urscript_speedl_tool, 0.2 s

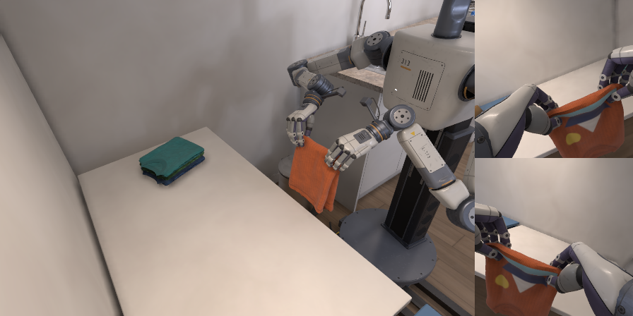R 177 578 846, -7 86 -50, -78 -36 -51, 4, tips 15 35 125, 22 53 126, 3 53 126, -12 47 121, -28 49 109. L 247 578 737, -47 87 13, 79 35 51, 3, tips 15 -35 125, 22 -54 126, 4 -53 126, -13 -47 121, -27 -49 109. Base. Camera 1567, -5 59 80, 100 8 0

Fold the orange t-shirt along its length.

speedl(in_tool([-0.032, -0.014, 0.082, 0.09, -0.02, 0.01]), a=5) # right
rq_move(255) # right
set_thumb([0.000, 0.000, 0.000]) # right
set_index([0.000, 0.000, 0.000]) # right
set_middle([0.000, 0.000, 0.000]) # right
set_ring([0.000, 0.000, 0.000]) # right
set_little([0.000, 0.000, 0.000]) # right
speedl(in_tool([-0.035, 0.014, 0.082, -0.10, 0.02, -0.04]), a=5) # left
rq_move(255) # left
set_thumb([0.000, 0.000, 0.000]) # left
set_index([0.000, 0.000, 0.000]) # left
set_middle([0.000, 0.000, 0.000]) # left
set_ring([0.000, 0.000, 0.000]) # left
set_little([0.000, 0.000, 0.000]) # left
set_base([0.000, 0.000, 0.00])
